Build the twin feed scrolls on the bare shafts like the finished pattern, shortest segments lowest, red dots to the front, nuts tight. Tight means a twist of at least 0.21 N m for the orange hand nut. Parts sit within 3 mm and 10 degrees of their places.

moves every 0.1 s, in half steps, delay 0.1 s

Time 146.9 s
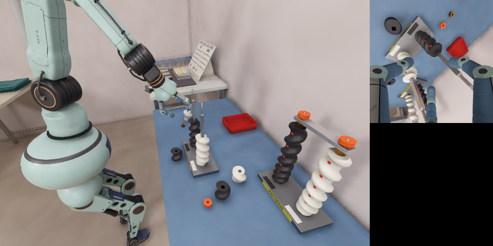C534 R483583398538589525581455538070t500457647i537521647m463522647e397468401

R475478399488532539500
R493498393489534537500
R509516393490536531500
R528536400492536526500
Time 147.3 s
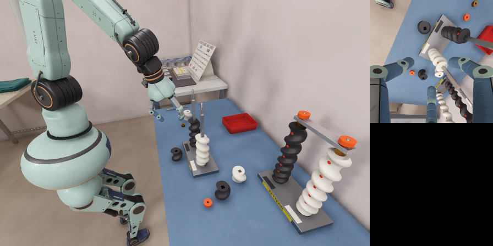C534 R480582375519598512596479518070t500457647i537521647m463522647e403470397

R542550410493536523500
R558562424494536517500
R567570436497536511500
R575574449499536505500
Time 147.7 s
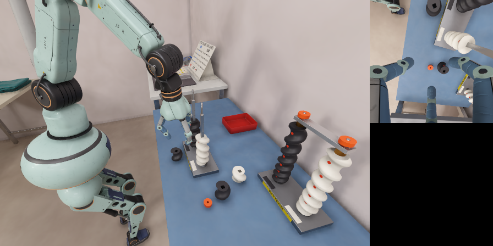C534 R491594358507600506599493492070t500457647i537521647m463522647e422481387

R579578461499538503500
R586580473502538499500
R589578482505536497500
R592576495507536496500
